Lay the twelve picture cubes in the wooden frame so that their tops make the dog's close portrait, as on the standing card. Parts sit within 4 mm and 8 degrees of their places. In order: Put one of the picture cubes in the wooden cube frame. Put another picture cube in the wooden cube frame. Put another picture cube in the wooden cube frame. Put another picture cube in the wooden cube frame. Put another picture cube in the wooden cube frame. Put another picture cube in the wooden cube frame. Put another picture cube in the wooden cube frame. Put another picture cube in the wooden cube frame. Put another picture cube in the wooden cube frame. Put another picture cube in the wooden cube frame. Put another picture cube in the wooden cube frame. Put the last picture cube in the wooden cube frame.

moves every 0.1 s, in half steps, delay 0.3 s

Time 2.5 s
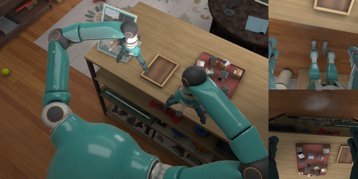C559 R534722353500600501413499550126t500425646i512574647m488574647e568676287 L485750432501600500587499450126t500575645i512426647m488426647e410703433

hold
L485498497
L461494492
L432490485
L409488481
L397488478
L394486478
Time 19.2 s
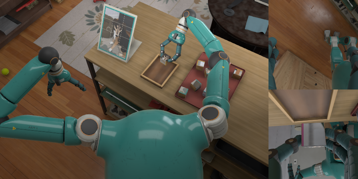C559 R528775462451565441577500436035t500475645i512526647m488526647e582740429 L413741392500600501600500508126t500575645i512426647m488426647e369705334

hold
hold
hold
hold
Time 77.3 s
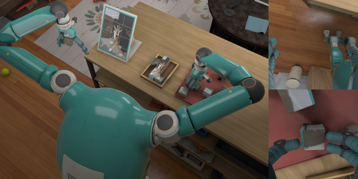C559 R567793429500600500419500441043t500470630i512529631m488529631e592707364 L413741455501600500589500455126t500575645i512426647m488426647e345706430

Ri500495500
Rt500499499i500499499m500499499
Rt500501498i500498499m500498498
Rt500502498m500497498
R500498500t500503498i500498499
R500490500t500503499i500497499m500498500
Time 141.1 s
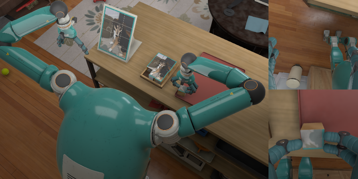C559 R546786420500600500582500443034t500473629i512524630m488524630e592706365 L413741455500600500589500455126t500575645i512426647m488426647e345705430

R419472559502590499500m500494498
R418480561502590499500i500494498
R418488558500590500500e431480576
R418492558502590499500
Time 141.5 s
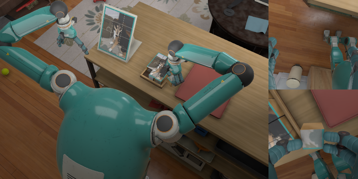C559 R530778433500600500533500406033t500474630i512524631m488524631e581700382 L413741455500600500589500455126t500575645i512426647m488426647e345706430

R419496559502590499500
R428506552502580499500
R448514537503560500500
R469516522501536502500
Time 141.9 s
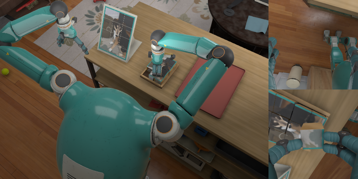C559 R512776446500600499466499406033t500473630i512524631m488524631e565697399 L413741455500600500589500455126t500575645i512426647m488426647e345705430

R489508509
hold
R502500499503500500500
R500500500
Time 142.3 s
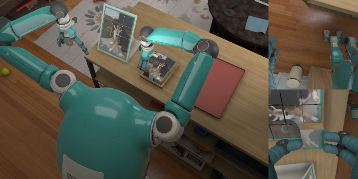C559 R504779452500600499440499420033t500473630i512524631m488524631e557698405 L413741455500600500589500455126t500575645i512426647m488426647e345705430

R500500500500500500500
R498500501
R494504500502500499500
R492506499
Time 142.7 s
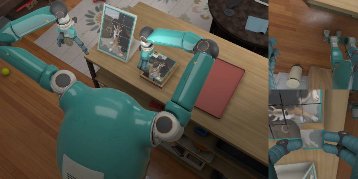C559 R504779452500600500440500420033t500473630i512524631m488524631e557698405 L413741455501600500589500455126t500575645i512426647m488426647e345705430

R490506501502500499500
R496508501
R500510500
R500510500
